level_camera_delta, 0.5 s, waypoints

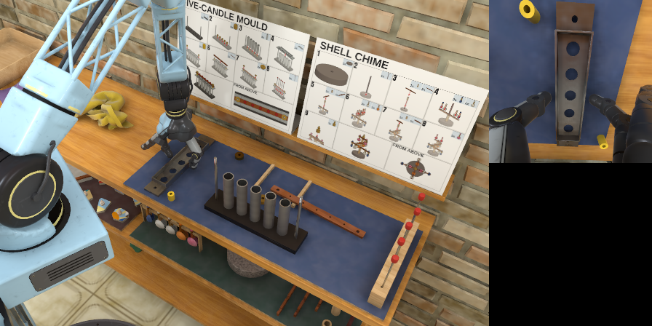R -187 1038 1089, 0 100 0, -85 0 53, 70, tips 0 -48 176, 30 122 159, 0 45 178, -30 123 159. Camera 1078, 1 70 72, 100 -1 0

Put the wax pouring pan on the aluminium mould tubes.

R500505500500500500490t500507500i500504496m500493500r500502498
